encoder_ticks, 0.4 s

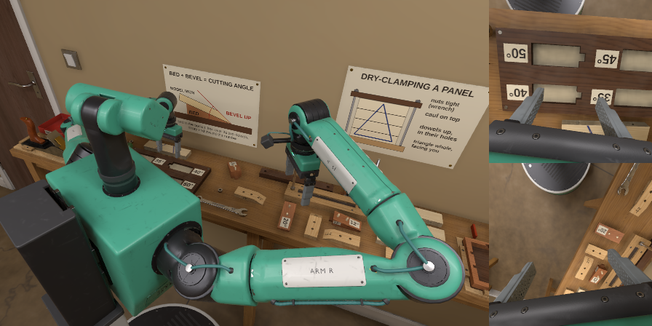R joints 123 57 -88 123 -58 104 -75, 407 -240 318, 0 0 -100, 57 82 0, 110. L joints 44 70 -33 126 92 -112 65, 414 369 111, -12 -4 -99, -26 97 -1, 79. Torso joints 599. Base. Camera -156 -550 885, 59 52 -62, 68 -74 2
3444,2691,1049,3447,1384,3229,1197,110,2543,2842,1677,3478,3097,779,2786,79,599,0,0,2048

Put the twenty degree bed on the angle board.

3443,2691,1049,3448,1384,3229,1197,110,2766,2706,1428,3454,3129,814,2995,70,599,0,0,2048
